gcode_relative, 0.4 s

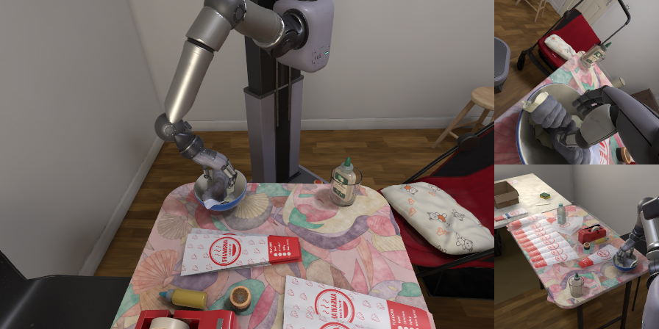R 220 -525 86, -1 -1 -100, 75 67 -2, 47, tips 12 10 105, 18 70 105, 3 70 106, -11 70 103. Camera 735 -798 621, -62 44 -65, 63 77 -8

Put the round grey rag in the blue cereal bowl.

G91 G1 X0.1 Y0.1 Z57.9 A0.0 B0.0 C0.0 S70.7
M100 (thumb) 0.6 -8.6 0.2
M100 (index) 0.1 7.6 0.2
M100 (middle) -0.1 8.3 0.2
M100 (ring) 0.0 7.6 -0.8
